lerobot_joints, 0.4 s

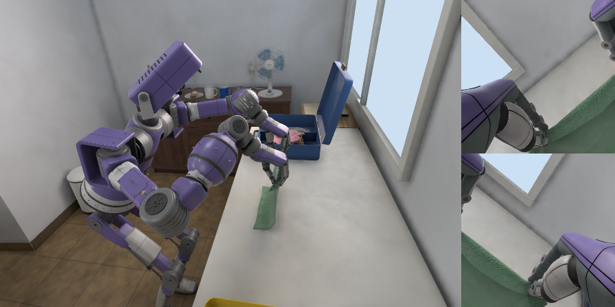R joints 115 40 -63 110 55 -90 54, 578 -108 195, 10 0 -99, 99 12 10, 0, tips 16 40 125, 22 53 126, 2 49 125, -13 47 121. L joints 120 34 -69 109 55 -91 62, 574 67 194, 10 0 -99, -99 10 -10, 0, tips 14 -36 125, 21 -52 126, 1 -50 125, -13 -47 122. Torso joints 340. Base. Camera 631 -801 690, -24 84 -49, 97 23 -7
{"right_j1.pos": 115.3, "right_j2.pos": 39.9, "right_j3.pos": -62.8, "right_j4.pos": 110.3, "right_j5.pos": 55.2, "right_j6.pos": -90.5, "right_j7.pos": 54.4, "right_grip.pos": 0, "right_thumb_x.pos": 15.6, "right_thumb_y.pos": 40.1, "right_thumb_z.pos": 124.9, "right_index_x.pos": 22.1, "right_index_y.pos": 53.3, "right_index_z.pos": 126.4, "right_middle_x.pos": 1.8, "right_middle_y.pos": 49.1, "right_middle_z.pos": 125.0, "right_ring_x.pos": -12.9, "right_ring_y.pos": 47.0, "right_ring_z.pos": 121.4, "left_j1.pos": 120.0, "left_j2.pos": 34.4, "left_j3.pos": -69.2, "left_j4.pos": 109.1, "left_j5.pos": 54.7, "left_j6.pos": -91.4, "left_j7.pos": 62.0, "left_grip.pos": 0, "left_thumb_x.pos": 14.4, "left_thumb_y.pos": -36.3, "left_thumb_z.pos": 125.3, "left_index_x.pos": 21.4, "left_index_y.pos": -51.6, "left_index_z.pos": 126.0, "left_middle_x.pos": 1.4, "left_middle_y.pos": -50.5, "left_middle_z.pos": 125.3, "left_ring_x.pos": -12.6, "left_ring_y.pos": -46.9, "left_ring_z.pos": 121.8, "t1.pos": 339.7, "forward.pos": 0.0, "left.pos": 0.0, "turn_left.pos": 0.0}

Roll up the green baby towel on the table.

{"right_j1.pos": 111.3, "right_j2.pos": 37.4, "right_j3.pos": -64.9, "right_j4.pos": 102.0, "right_j5.pos": 50.2, "right_j6.pos": -83.0, "right_j7.pos": 50.6, "right_grip.pos": 0, "right_thumb_x.pos": 19.9, "right_thumb_y.pos": 78.7, "right_thumb_z.pos": 104.0, "right_index_x.pos": 19.3, "right_index_y.pos": 29.7, "right_index_z.pos": 115.1, "right_middle_x.pos": 4.5, "right_middle_y.pos": 39.3, "right_middle_z.pos": 119.1, "right_ring_x.pos": -12.8, "right_ring_y.pos": 47.8, "right_ring_z.pos": 121.9, "left_j1.pos": 115.8, "left_j2.pos": 32.5, "left_j3.pos": -71.3, "left_j4.pos": 100.9, "left_j5.pos": 49.6, "left_j6.pos": -84.0, "left_j7.pos": 58.0, "left_grip.pos": 0, "left_thumb_x.pos": 19.8, "left_thumb_y.pos": -76.3, "left_thumb_z.pos": 104.7, "left_index_x.pos": 18.3, "left_index_y.pos": -26.5, "left_index_z.pos": 114.0, "left_middle_x.pos": 4.8, "left_middle_y.pos": -39.5, "left_middle_z.pos": 119.1, "left_ring_x.pos": -12.6, "left_ring_y.pos": -46.9, "left_ring_z.pos": 121.8, "t1.pos": 339.7, "forward.pos": 0.0, "left.pos": 0.0, "turn_left.pos": 0.0}
